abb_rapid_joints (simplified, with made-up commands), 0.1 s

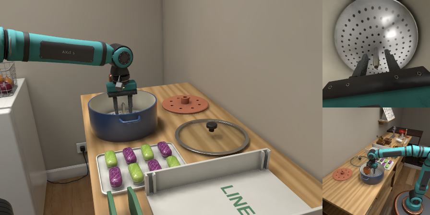R joints -2 -6 109 0 77 -73, 594 14 930, 0 0 -100, -97 26 0, 44. Camera 192 -942 1381, 48 79 -39, 85 -53 -2
MoveAbsJ [-1.6,-5.6,108.7,-0.2,76.8,-73.2], v10, fine, tool0;
g_MoveTo 43.7;

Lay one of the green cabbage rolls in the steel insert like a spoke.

MoveAbsJ [-1.6,-6.0,106.1,-0.2,79.8,-73.3], v150, fine, tool0;
